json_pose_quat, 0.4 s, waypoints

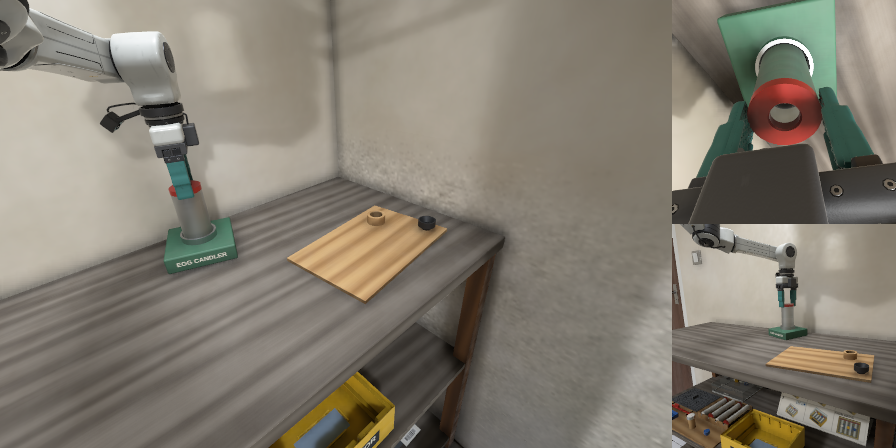R 801 -361 972, 0 0 -100, -65 76 0, 58. Base. Camera 313 96 1202, 31 -82 -49, -94 -33 -5
{"arm": {"position": [0.801, -0.361, 0.972], "rotation": [0.001, 0.349, -0.937, 0.000], "gripper": 0.058}, "base": [0.000, 0.000, 0.000]}

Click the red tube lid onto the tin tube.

{"arm": {"position": [0.802, -0.361, 0.978], "rotation": [0.000, 0.350, -0.937, 0.000], "gripper": 0.050}}
